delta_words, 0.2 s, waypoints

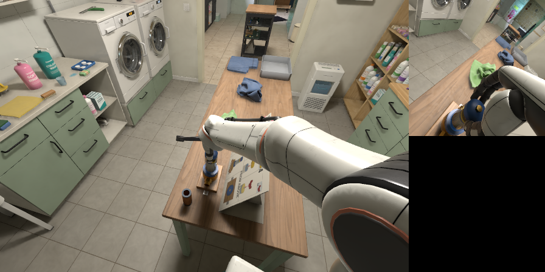R 29 619 508, -1 100 1, 12 0 99, 46, tips 22 33 176, 34 99 178, 8 101 178, -14 60 80, -31 59 73. Camera 817, 0 71 70, 100 0 0

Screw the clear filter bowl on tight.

R right 1 near 1 cw 16 close 15t503531492i498483496m500483495r500500500l501500500
